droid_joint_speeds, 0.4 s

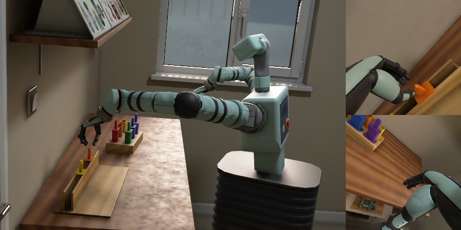R joints 71 89 -42 144 102 -100 106, 407 -230 165, 0 0 -100, 100 0 0, 81, tips 13 -10 103, 18 89 104, 3 90 105. L joints 96 90 -91 88 96 -61 62, 590 467 138, 0 0 -100, -95 -32 0, 17, tips 13 -24 104, 21 -54 105, 5 -54 105. Torso joints 211. Base. Camera -235 1847 691, 33 -91 -26, -93 -36 8

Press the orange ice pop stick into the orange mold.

[0.00, 0.00, 0.00, 0.00, 0.00, 0.00, 0.00, 0.00, 0.000, 0.000, 0.000, 0.000, 0.000, 0.000, 0.000, 0.000, 0.000, -0.07, -0.02, -0.01, 0.01, -0.09, 0.07, 0.06, 0.79, 0.000, 0.000, 0.000, 0.000, 0.000, 0.000, 0.000, 0.000, 0.000, 0.000, 0.000, 0.000, 0.000]
